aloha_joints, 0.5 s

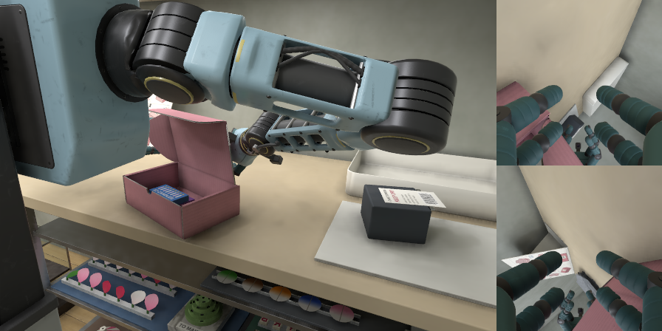R joints 54 74 -84 132 -156 16 73, 445 -101 967, 57 68 -45, -65 4 -76, 28, tips 18 -22 131, 19 22 131, -19 24 132, -19 -22 131. L joints 70 79 -98 125 -77 9 -4, 457 138 967, 50 -73 -46, 65 -3 76, 28, tips 19 22 131, 19 -22 131, -19 -23 131, -19 22 131. Torso joints 726. Base. Camera -280 -493 1223, 85 40 -33, 43 -90 1
[1.220, 1.376, -1.713, 2.186, -1.345, 0.158, -0.071, 0.25, 0.019, 0.022, 0.131, 0.019, -0.022, 0.131, -0.019, -0.023, 0.131, -0.019, 0.022, 0.131, 0.938, 1.300, -1.472, 2.308, -2.716, 0.277, 1.281, 0.25, 0.018, -0.022, 0.131, 0.019, 0.022, 0.131, -0.019, 0.024, 0.132, -0.019, -0.022, 0.131, 0.726, 0.000, 0.000, 0.000]

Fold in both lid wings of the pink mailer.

[1.136, 1.481, -1.564, 2.150, -0.929, 0.309, -0.441, 0.25, 0.019, 0.023, 0.131, 0.019, -0.022, 0.131, -0.019, -0.022, 0.131, -0.019, 0.022, 0.131, 0.936, 1.300, -1.469, 2.308, -2.720, 0.277, 1.282, 0.25, 0.018, -0.022, 0.131, 0.019, 0.023, 0.132, -0.019, 0.021, 0.131, -0.019, -0.022, 0.131, 0.726, 0.000, 0.000, 0.000]
